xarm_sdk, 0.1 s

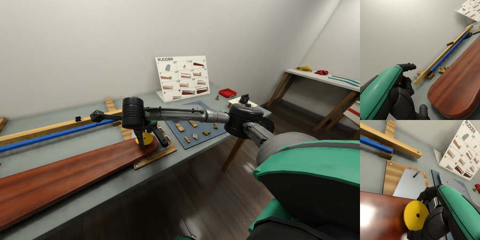R 485 -131 73, 0 0 -100, 86 -50 0, 63, tips 15 7 124, 24 86 125, 6 84 125, -10 41 62, -22 39 56. L 425 552 122, 50 -26 -83, -72 40 -56, 55, tips 16 -15 108, 24 -127 113, 6 -43 74, -10 -40 66, -21 -39 60. Base. Head -33 32. Camera 132 -49 445, 64 -46 -62, -54 -84 7
right.set_servo_cartesian([484.7, -131.4, 72.7, -179.9, -0.1, 59.8])
right.set_gripper_position(557)
right.move_thumb(14.9, 6.8, 124.5)
right.move_index(23.9, 85.6, 125.5)
right.move_middle(6.1, 83.8, 125.3)
right.move_ring(-9.6, 41.3, 61.7)
right.move_little(-21.6, 39.4, 56.3)
left.set_servo_cartesian([425.3, 551.9, 121.9, -145.9, 0.6, -118.6])
left.set_gripper_position(486)
left.move_thumb(15.6, -15.3, 107.7)
left.move_index(23.6, -126.8, 113.0)
left.move_middle(6.2, -43.4, 74.1)
left.move_ring(-9.8, -40.2, 66.0)
left.move_little(-21.5, -38.8, 59.5)
base.move(0.0, 0.0, 0.0)
head.move(-33.0, 32.2)

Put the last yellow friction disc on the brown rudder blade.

right.set_servo_cartesian([484.8, -131.3, 72.4, -179.9, 0.3, 59.8])
right.set_gripper_position(422)
right.move_thumb(15.0, 10.4, 124.5)
right.move_index(23.1, 82.7, 125.5)
right.move_middle(6.1, 82.6, 125.2)
right.move_ring(-9.7, 41.1, 61.3)
right.move_little(-21.3, 39.3, 56.3)
left.set_gripper_position(483)
left.move_thumb(16.4, -15.1, 107.4)
left.move_index(23.4, -126.6, 113.0)
left.move_middle(6.2, -43.5, 74.6)
left.move_ring(-9.8, -40.3, 66.0)
left.move_little(-21.2, -39.1, 60.1)
base.move(-0.1, 0.0, 0.0)
